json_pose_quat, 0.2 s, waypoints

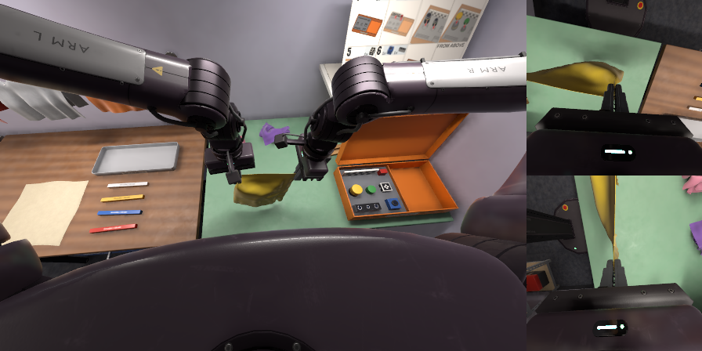R 350 -133 253, 0 15 -99, 100 -1 0, 2. L 353 45 259, -8 -2 -100, -7 100 -1, 2. Base. Head -6 62. Camera 120 -8 709, 47 -5 -88, -10 -99 0
{"right": {"position": [0.350, -0.133, 0.253], "rotation": [0.053, -0.710, -0.700, -0.053], "gripper": 0.002}, "left": {"position": [0.353, 0.045, 0.259], "rotation": [0.040, 0.036, -0.999, 0.007], "gripper": 0.002}, "base": [0.000, 0.000, 0.000], "head": [-0.101, 1.079]}

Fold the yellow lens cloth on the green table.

{"right": {"position": [0.351, -0.135, 0.254], "rotation": [0.054, -0.710, -0.701, -0.051], "gripper": 0.000}, "left": {"position": [0.356, 0.048, 0.259], "rotation": [0.040, 0.037, -0.999, 0.002], "gripper": 0.000}}
